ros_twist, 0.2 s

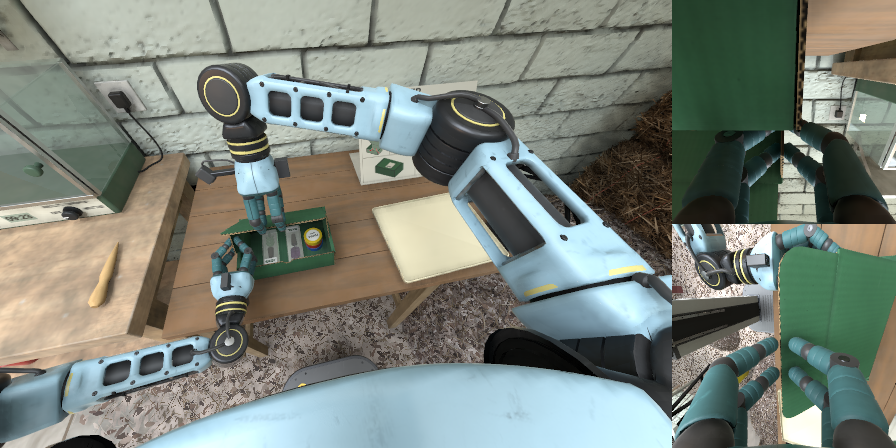R 404 54 238, -29 0 -96, 96 0 -29, 10, tips 19 -13 131, 19 13 131, -19 13 131, -19 -13 131. L 447 168 115, 100 -2 2, 1 100 1, 0, tips 18 5 130, 19 -8 131, -19 -8 130, -19 4 131. Base. Head -12 54. Camera 124 -14 592, 57 -12 -81, -21 -98 0

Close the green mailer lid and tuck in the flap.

right_twist: {linear: {x: -0.034, y: 0.002, z: -0.039}, angular: {x: 0.01, y: -0.76, z: 0.00}}
right_gripper: {position: 0.010}
right_thumb: {thumb_x: 0.000, thumb_y: 0.000, thumb_z: 0.000}
right_index: {index_x: 0.000, index_y: 0.000, index_z: 0.000}
right_middle: {middle_x: 0.000, middle_y: 0.000, middle_z: 0.000}
right_ring: {ring_x: 0.000, ring_y: 0.000, ring_z: 0.000}
left_twist: {linear: {x: -0.002, y: 0.000, z: -0.001}, angular: {x: 0.00, y: 0.00, z: 0.00}}
left_gripper: {position: 0.000}
left_thumb: {thumb_x: 0.000, thumb_y: 0.000, thumb_z: 0.000}
left_index: {index_x: 0.000, index_y: 0.000, index_z: 0.000}
left_middle: {middle_x: 0.000, middle_y: 0.000, middle_z: 0.000}
left_ring: {ring_x: 0.000, ring_y: 0.000, ring_z: 0.000}
cmd_vel: {linear: {x: 0.000, y: 0.000}, angular: {z: 0.00}}
head: {pan: 0.00, tilt: 0.00}
